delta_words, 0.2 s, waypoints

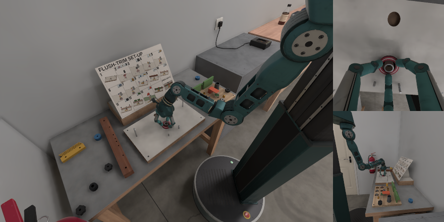R -33 677 550, 0 100 0, 97 0 25, 38, tips 0 -24 153, 24 14 153, -25 14 153. Base. Camera 709, -3 72 69, 100 5 0

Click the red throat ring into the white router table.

R left 2 down 2 away 1 tipaway 0 close 15t500506498i491495497m509495496 B500500500
